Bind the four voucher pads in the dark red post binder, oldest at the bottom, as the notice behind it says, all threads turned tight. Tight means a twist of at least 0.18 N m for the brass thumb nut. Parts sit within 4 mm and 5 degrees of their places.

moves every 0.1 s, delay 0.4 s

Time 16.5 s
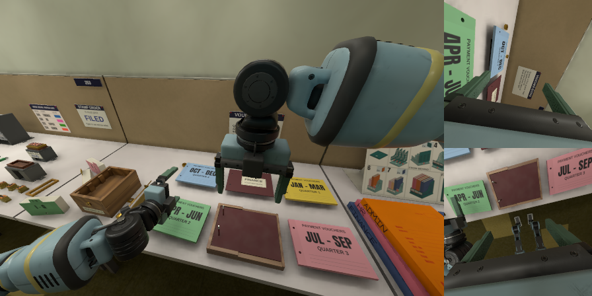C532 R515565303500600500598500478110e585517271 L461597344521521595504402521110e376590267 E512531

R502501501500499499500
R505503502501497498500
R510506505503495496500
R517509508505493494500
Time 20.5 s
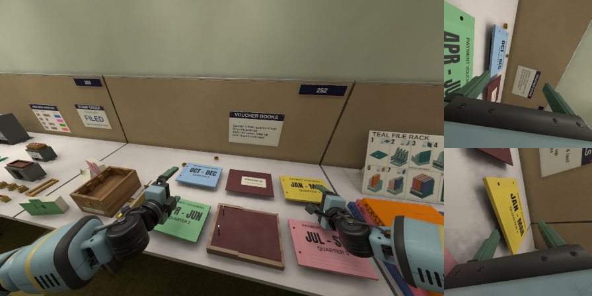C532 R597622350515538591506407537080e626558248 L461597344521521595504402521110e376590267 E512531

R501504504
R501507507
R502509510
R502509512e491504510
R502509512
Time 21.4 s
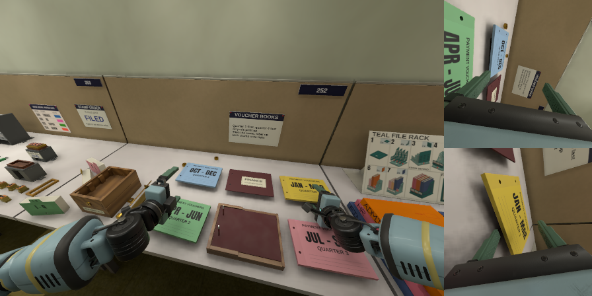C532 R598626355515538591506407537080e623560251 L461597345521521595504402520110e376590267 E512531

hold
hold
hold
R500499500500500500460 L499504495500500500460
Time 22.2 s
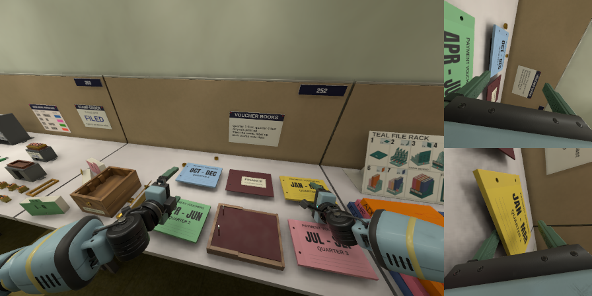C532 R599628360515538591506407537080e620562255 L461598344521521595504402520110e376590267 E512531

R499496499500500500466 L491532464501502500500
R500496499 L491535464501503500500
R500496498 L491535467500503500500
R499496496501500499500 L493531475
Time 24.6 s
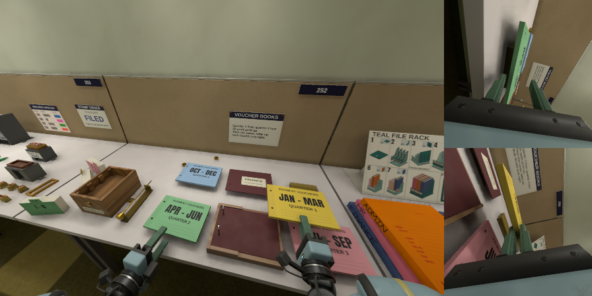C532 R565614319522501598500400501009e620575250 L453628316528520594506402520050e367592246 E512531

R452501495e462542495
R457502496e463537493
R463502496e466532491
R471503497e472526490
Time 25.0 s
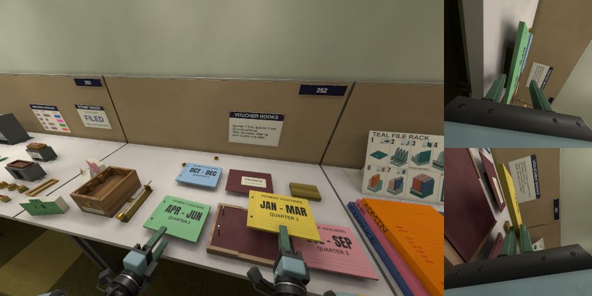C532 R544614312522500598500400500009e608590253 L453628316528520594506402520050e367592246 E512531

R479503498500500500500e479519490
R486503499
R492502499
R496501499
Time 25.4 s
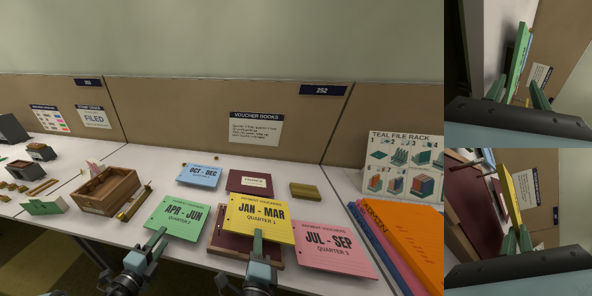C532 R526614310522500598500400500009e593607250 L454628316528520594506402520050e367592246 E512531

hold
hold
R500502500
R499504499
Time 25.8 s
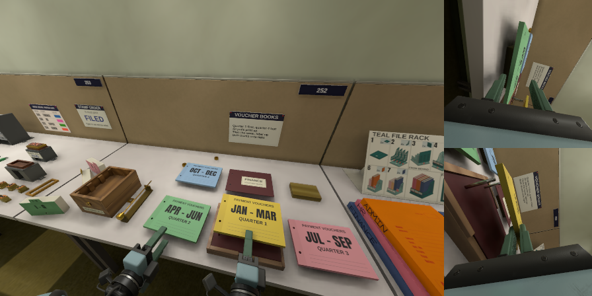C532 R521616310522501598500400501009e586612248 L453628316528520594506402520050e367592246 E512531

R499505499500499499500
R499505499
R500506499
R499506500
R500504500
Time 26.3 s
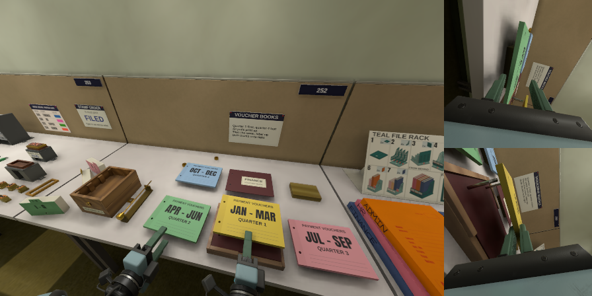C532 R520617310522501598500400501009e585613248 L453628316528520594506402520050e367592246 E512531

R500503500
hold
hold
hold
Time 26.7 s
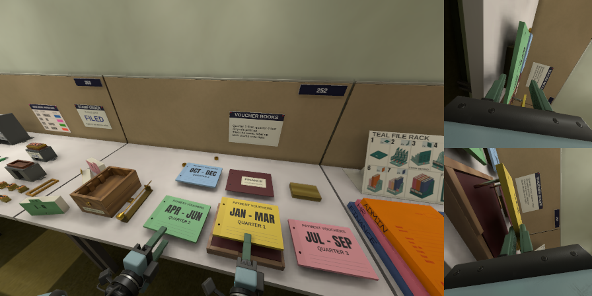C532 R520619309521500598499400501009e585613247 L453628316528520594506402520050e367592246 E512531

R500502500
R500505500
R500510500
R500513500
R500515500
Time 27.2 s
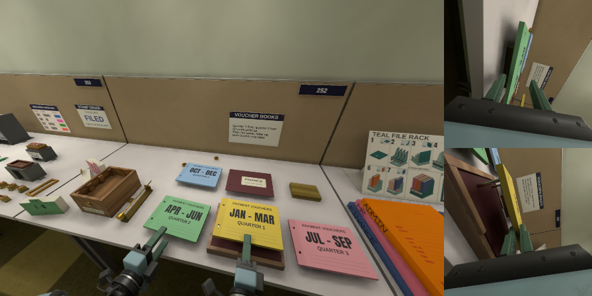C532 R520620309521501598499400501009e585614247 L454628316528520594506402520050e367592246 E512531

R500514500
R499511499
R499507500500500500510
R500504500500500500508
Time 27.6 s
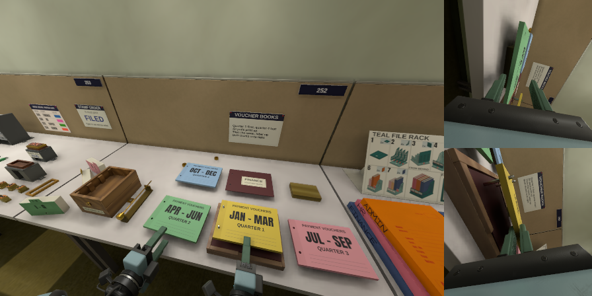C532 R520624309521501598499400501009e585615245 L453628316528520594506402520050e367592246 E512531

R501501500e501497503
hold
hold
R501502500
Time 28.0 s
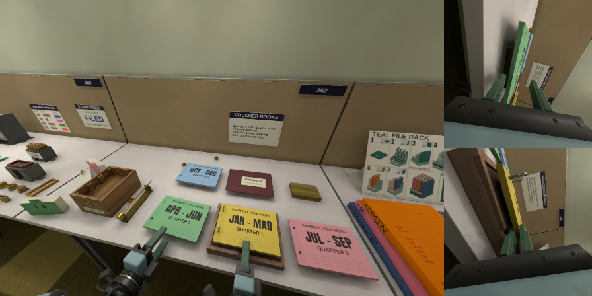C532 R520629309521501598499400501014e584616244 L453628316528520594506402520050e367592246 E512531

R502501499
R504501496
R507501492
R510501488
R512500485
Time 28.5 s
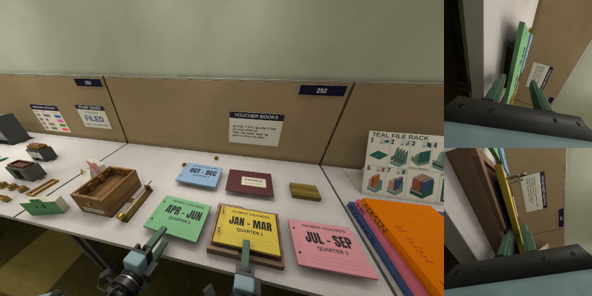C532 R520629309521500598499400501017e584616245 L454628316528520594506402520050e367592246 E512531

R509499483
R505498483e507505488
R502497486e503507487
R500498490e501507489
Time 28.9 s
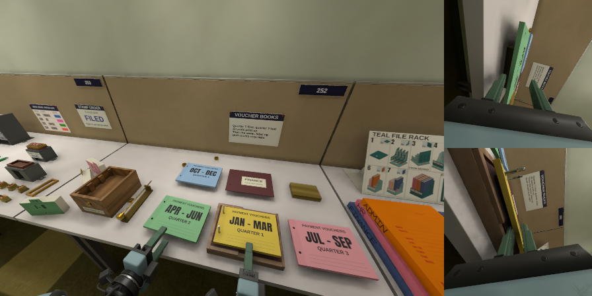C532 R522629307521501598499400501017e587616243 L454628316528520594505402520050e367592246 E512531

R499499495e499504493
hold
hold
hold
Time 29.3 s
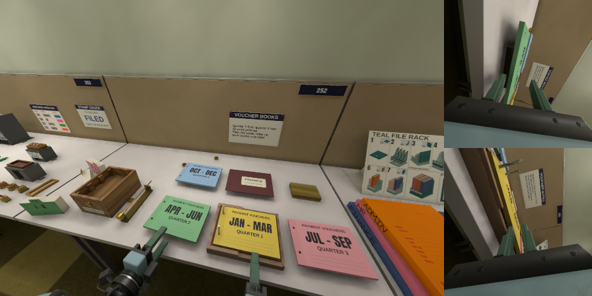C532 R525628300520501598499400501017e590617238 L453628316528520594506402520050e367592246 E512531

L501501502
L503502505
L504503509
L504503512
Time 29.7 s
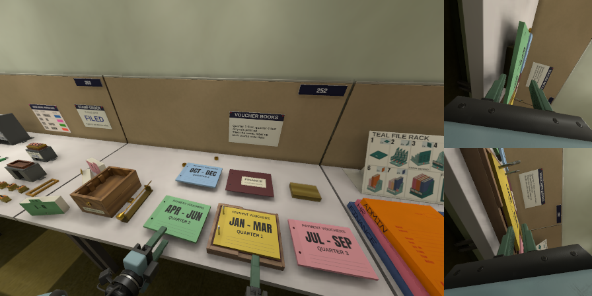C532 R525628298521501598499400501017e590619236 L453628316528520594506402520050e367592246 E512531

L505502512
L504502511e505503508
L502502509
L501501506
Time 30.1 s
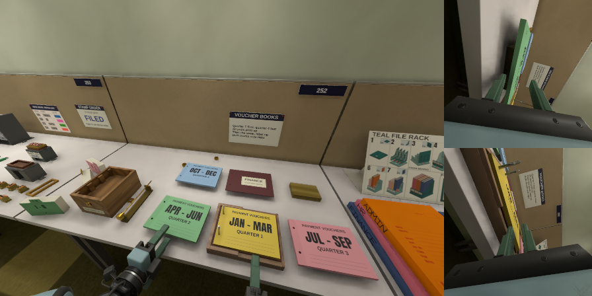C532 R525628298521501598499400501017e590619236 L455629318528520594506402520050e368594247 E512531

hold
hold
hold
R505500498499500500533 L500500500500500500460
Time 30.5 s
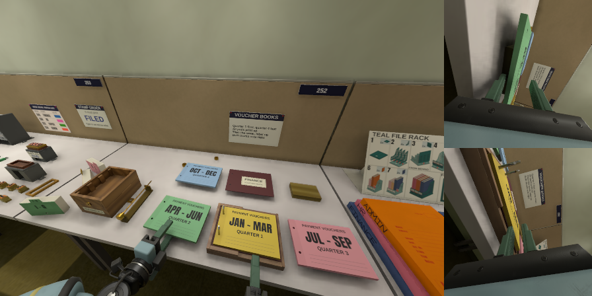C532 R525628298521501598499400501017e590619236 L456629323528520594506402520050e370595250 E512531

R512499496 L500499500500500500460
R522499494498500501500 L501498499500500500460
R531498492497500501500 L500497499500500500470
R539498489496501501500e537485486 L500497500
R545498487496501501500e542479483 L500498499
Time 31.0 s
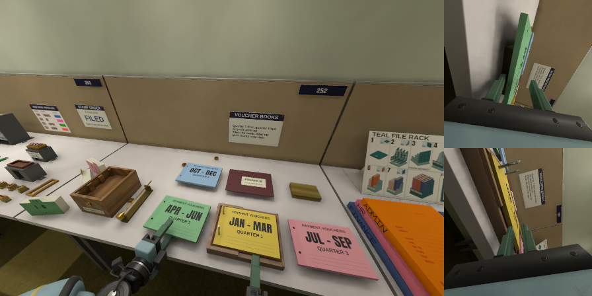C532 R526628298521501598499400501023e591618236 L456629323528520594506402520044e371595250 E512531

R547498488496500501500e543476479 L501493498501499500500
R546498490496500501500e541473478 L503488498503499500500
R545499492496500501500e539470477 L507482499506498499500
R543501494496499501500e535468476 L510478499509497498500
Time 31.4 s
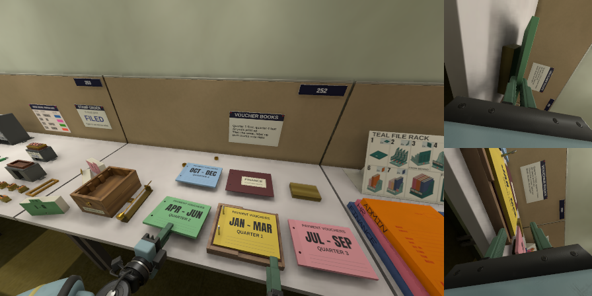C532 R538627294521506598501400506050e603614231 L456628323528520594505402519009e370595250 E512531

R542502495496499501500e532467476 L517478497510497497500
R541501496496499501500e528466476 L524480495509497497500
R536501497497499500500e522469478 L533485493507498498500
R530501498497499500500 L541490491505499499500
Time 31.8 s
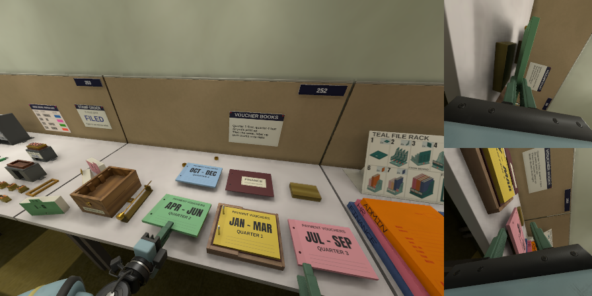C532 R559627290521513597503401512050e621602221 L458624323526516595504401515009e371596250 E512531

R521501499 L546495490
R513500499499499501500 L549498490501500500500
L551499489501500500500e550529504
L551499489e550523505
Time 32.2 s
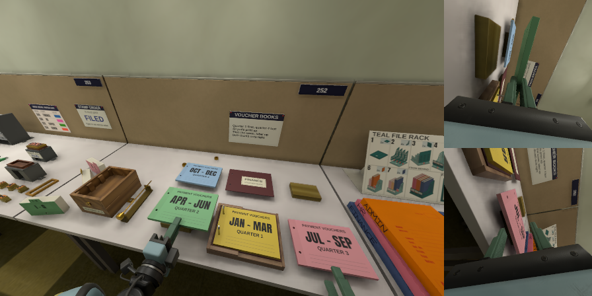C532 R576627288519518596503402518050e633588211 L468615320522503597500400503009e380607251 E512531

R500500500 L549500489e550519502
L547500490e548515500
L543501491e543511499
L537502492e537507498
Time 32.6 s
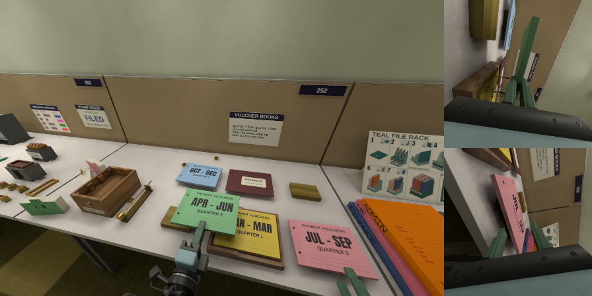C532 R583627287517521596504402520050e637582206 L489614316521501598500400501009e401621252 E512531

L528503493e528504498
L520503495
L513503497
L508502498
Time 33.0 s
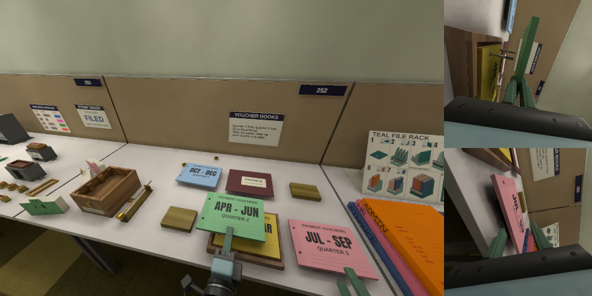C532 R583627287518521596504402520050e637582206 L510614311521500598500400500009e422628252 E512531

L504501500501500500500
L501500500
hold
hold
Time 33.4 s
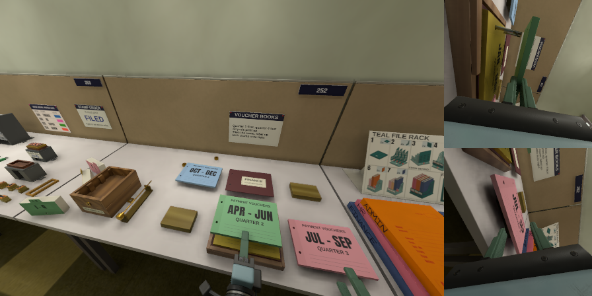C532 R583627287518521596504402520050e637582206 L520615309522500598500400500009e432630251 E512531

L500501499
L500502499500500500500
L500503499
L500504499
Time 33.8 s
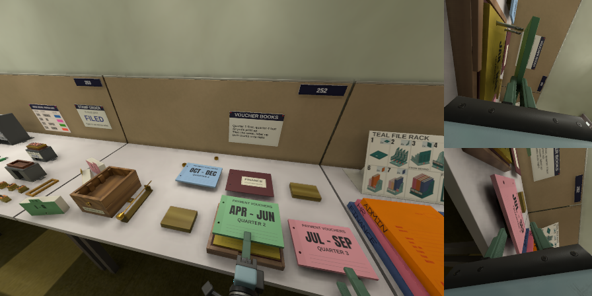C532 R583627287518521596504402520050e637582206 L521616309522500598500400500009e433630251 E512531

L500505500500500500500
L500505500
L500504500
hold
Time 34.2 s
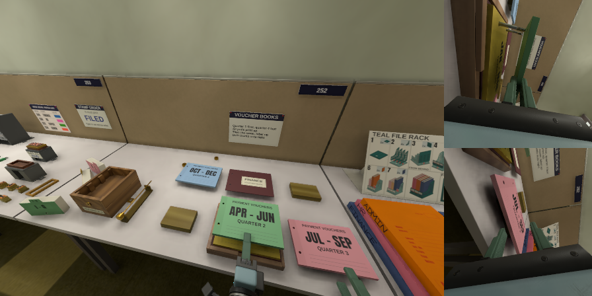C532 R583627287518521596504402520050e637582206 L521617309522500598500400500009e433630250 E512531

hold
L500500500
hold
hold
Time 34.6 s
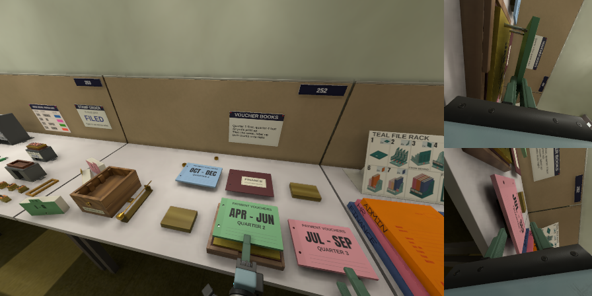C532 R583627287518521596504402520050e637582206 L521619309522501598500400500009e432630250 E512531

L500501500
L500504500
L500507500
L500510500
L500511500
L500510500
L500508500
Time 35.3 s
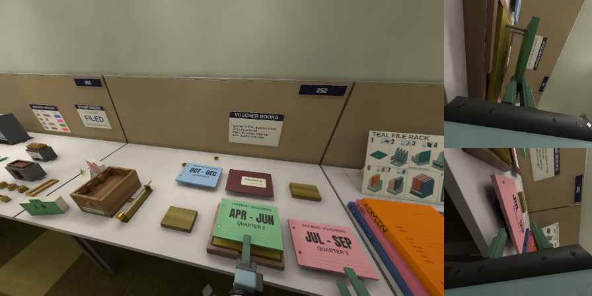C532 R583627287518521596504402520050e637582206 L521620309522501598500400500009e432630249 E512531

L500506500499500500510
L500502500500500500508
hold
hold
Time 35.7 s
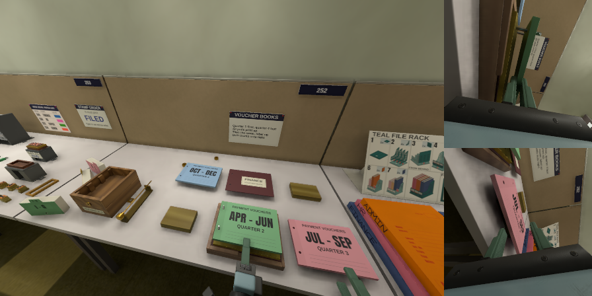C532 R583627287518521596504402520050e637582206 L521624309522500598500400500009e432630249 E512531

hold
L501501499
hold
L504500495499500500500
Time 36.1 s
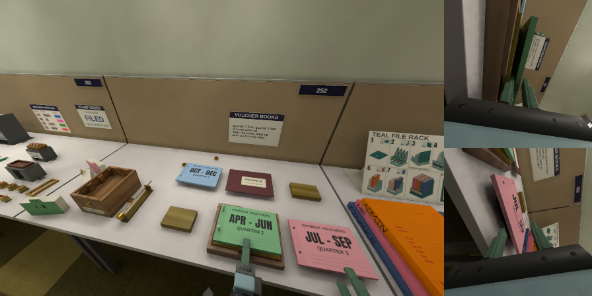C532 R583627287518521596504402520050e637582206 L521625309522500598500400500017e432631249 E512531

L507500491e507501499
L510500487
L511500486
L509499483
L506498482
L502497486
